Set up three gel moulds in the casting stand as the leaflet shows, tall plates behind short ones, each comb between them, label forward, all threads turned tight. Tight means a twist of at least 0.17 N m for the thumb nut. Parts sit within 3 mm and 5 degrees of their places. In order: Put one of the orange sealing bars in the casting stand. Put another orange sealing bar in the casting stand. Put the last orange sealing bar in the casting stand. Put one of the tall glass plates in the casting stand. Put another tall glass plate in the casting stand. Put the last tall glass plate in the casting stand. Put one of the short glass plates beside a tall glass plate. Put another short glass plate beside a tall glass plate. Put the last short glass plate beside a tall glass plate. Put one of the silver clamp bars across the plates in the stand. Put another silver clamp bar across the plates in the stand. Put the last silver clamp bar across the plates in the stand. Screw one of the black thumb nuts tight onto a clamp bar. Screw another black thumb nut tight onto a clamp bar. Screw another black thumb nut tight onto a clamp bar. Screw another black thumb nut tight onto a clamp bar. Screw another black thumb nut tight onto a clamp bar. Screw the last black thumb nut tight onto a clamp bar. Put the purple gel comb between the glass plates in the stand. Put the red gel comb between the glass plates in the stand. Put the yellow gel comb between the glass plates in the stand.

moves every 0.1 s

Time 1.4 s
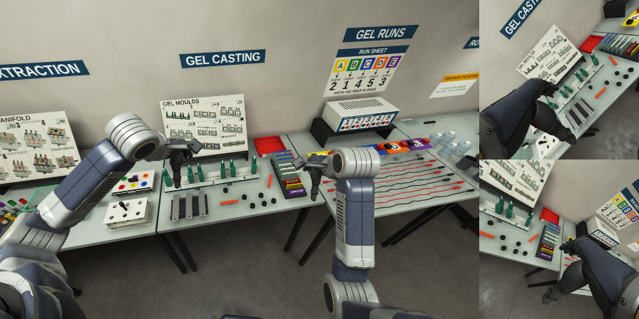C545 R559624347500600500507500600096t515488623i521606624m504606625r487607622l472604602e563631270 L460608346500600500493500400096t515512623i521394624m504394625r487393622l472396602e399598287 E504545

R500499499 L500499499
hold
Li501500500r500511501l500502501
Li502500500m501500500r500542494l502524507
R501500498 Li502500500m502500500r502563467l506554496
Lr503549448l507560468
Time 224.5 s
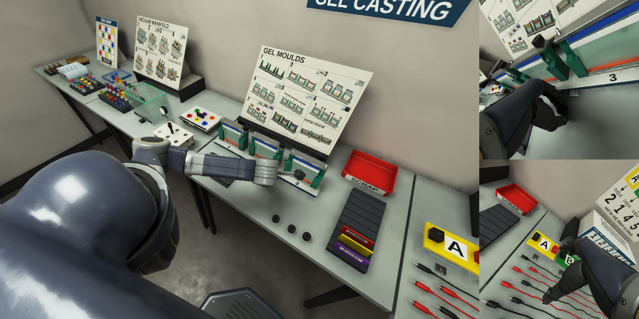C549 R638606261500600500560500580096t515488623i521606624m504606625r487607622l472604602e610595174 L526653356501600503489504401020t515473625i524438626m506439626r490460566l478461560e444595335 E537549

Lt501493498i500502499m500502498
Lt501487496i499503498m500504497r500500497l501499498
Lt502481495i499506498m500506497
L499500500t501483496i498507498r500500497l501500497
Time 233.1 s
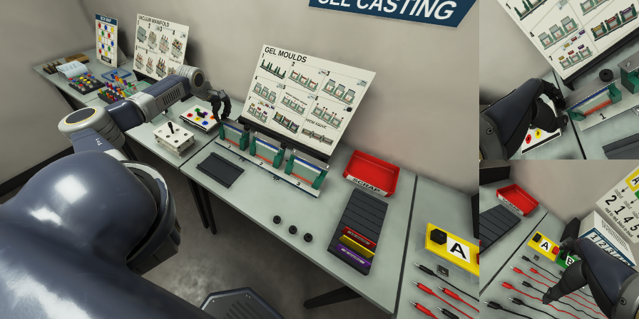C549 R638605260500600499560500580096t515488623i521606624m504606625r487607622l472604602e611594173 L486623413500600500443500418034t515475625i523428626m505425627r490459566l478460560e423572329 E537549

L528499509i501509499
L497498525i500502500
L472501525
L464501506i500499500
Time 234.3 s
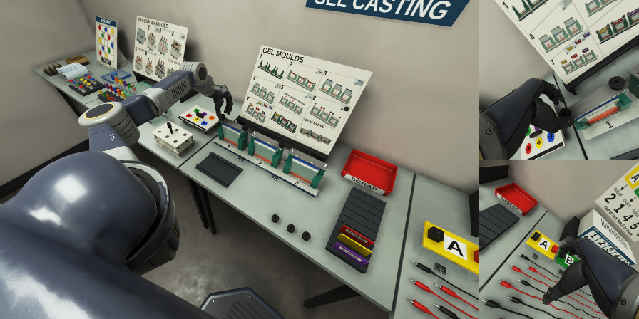C549 R637606261500600500560500580096t515488623i521606624m504606625r487607622l472604602e609595174 L481623422499600500442499418035t520481625i524431626m506431626r490459566l478460560e428572335 E537549

L470500487t492493499e476500484
L503501472t497497499
L529499472t499499499
L538500488
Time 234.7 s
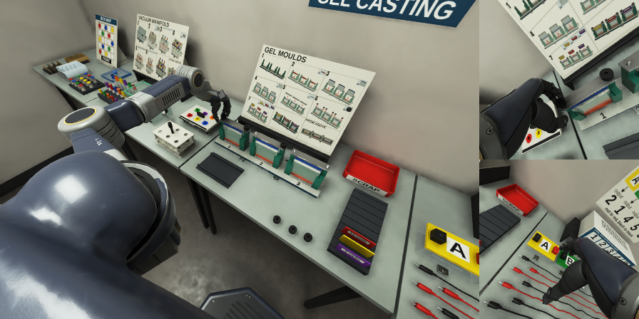C549 R638605260500600499560500580096t515488623i521606624m504606625r487607622l472604602e611594173 L484623414500600501443501418034t514475624i524426626m504426627r490459566l478460560e422571329 E537549

L530500509i500510499m501503499
L500498524i500503500m501504499e522500515
L473499524i500501500m500501499e509500506
L463500506t497499500i500499500e490502494
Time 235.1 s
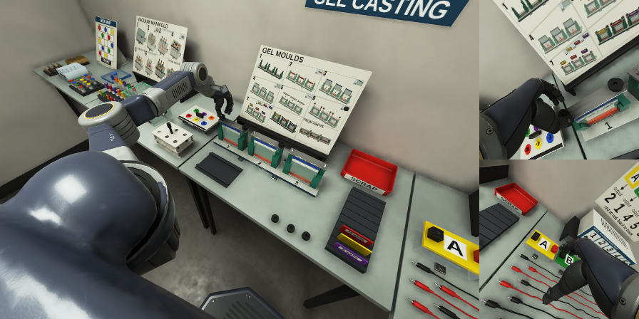C549 R637606261500600500560500580096t515488623i521606624m504606625r487607622l472604602e609595174 L482623422500600499442499419035t524482625i524432625m506431625r490459566l478460560e428572335 E537549

L468500488t492495500e476502483
L501501473t495496500e482499488
L529500472t498499500
L539500488i501507499
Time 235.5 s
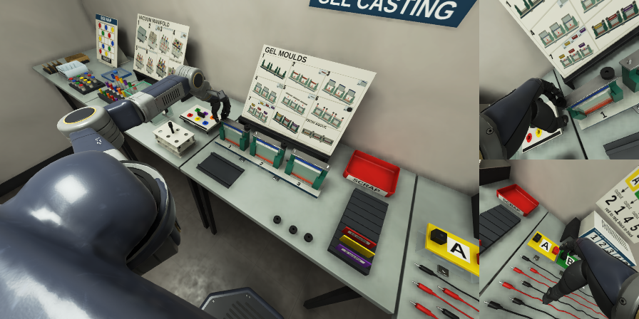C549 R638605260500600499560500580096t515488623i521606624m504606625r487607622l472604602e611594173 L484623414500600501444501417035t515476624i523424626m504427626r490459566l478460560e423571329 E537549

L532499508i501512499m501500501
L501498523i500504500m502503500
L472499524i501500500
L463500506i500499500e490500494
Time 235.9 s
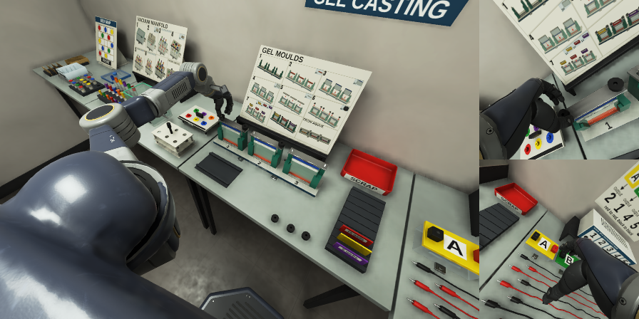C549 R637606261500600500560500580096t515488623i521606624m504606625r487607622l472604602e609595174 L482623422500600499442499419036t523482625i524432625m507431626r490459566l478460560e428573335 E537549

L468500488t492495500i500499500
L501501473t496496499
L528500471
L534500483t499500500i501507499
